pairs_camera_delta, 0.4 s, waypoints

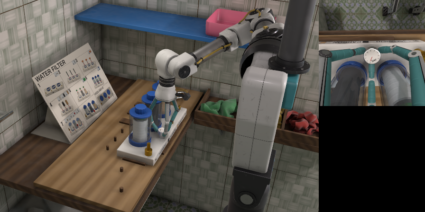R 14 98 1522, -6 88 47, -78 25 -58, 33, tips 0 -22 198, 20 11 199, -21 11 199. Base. Camera 1702, 5 -87 -50

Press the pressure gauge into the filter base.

position x=+1 y=+2 z=+1 rotation rx=-0.1 ry=+0.0 rz=+0.0 grip=-13 thumb thumb_x=+0 thumb_y=-1 thumb_z=+0 index index_x=+1 index_y=+0 index_z=+0 middle middle_x=-1 middle_y=+0 middle_z=+0 | base forward=+0 left=+0 turn_left=+0.0
